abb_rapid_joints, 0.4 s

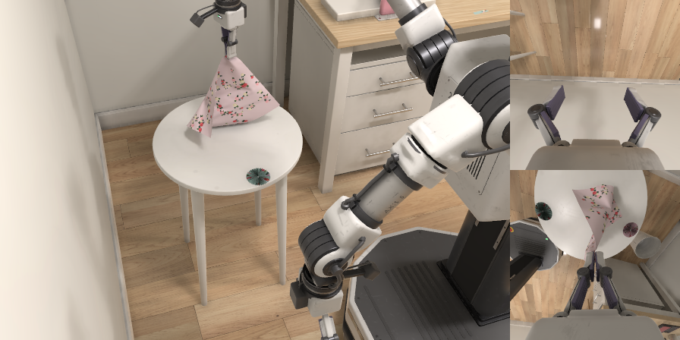R joints 157 42 89 138 67 -20, 507 -525 897, 0 0 -100, 33 -94 0, 1. L joints 140 0 100 0 -40 0, 564 247 802, 0 0 -100, 0 100 0, 96. Torso joints 461. Camera 813 688 1662, -21 -69 -70, -96 29 0
T_ROB_R: MoveAbsJ [156.9,42.3,89.2,138.1,67.3,-19.9], vmax, fine, tool0;
T_ROB_R: g_MoveTo 1.4;
T_ROB_L: MoveAbsJ [139.9,0.0,99.8,-0.1,-40.0,0.0], vmax, fine, tool0;
T_ROB_L: g_MoveTo 96.0;
Set_torso [461.0];

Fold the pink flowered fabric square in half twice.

T_ROB_R: MoveAbsJ [152.3,39.5,81.6,143.1,68.9,-33.1], vmax, fine, tool0;
T_ROB_R: g_MoveTo 1.8;
T_ROB_L: MoveAbsJ [139.9,0.0,99.7,-0.1,-40.0,0.0], vmax, fine, tool0;
